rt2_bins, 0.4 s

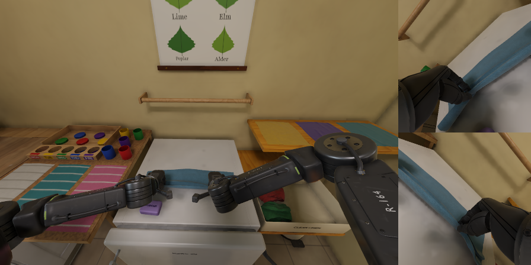R 474 -53 156, 18 0 -98, 98 0 18, 0, tips 13 33 105, 17 42 106, 3 39 106, -11 39 102, -23 40 92. L 484 157 155, 18 -1 -98, -98 -1 -18, 0, tips 12 -32 105, 18 -42 105, 2 -39 106, -11 -38 102, -23 -40 92. Base. Head 0 34. Camera 142 1 663, 82 0 -57, 0 -100 0

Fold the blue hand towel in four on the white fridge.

0 122 129 116 128 121 128 255 128 128 128 128 128 128 128 128 128 128 128 128 128 128 128 122 128 116 128 121 128 255 128 128 128 128 128 128 128 128 128 128 128 128 128 128 128 128 128 128 128 128
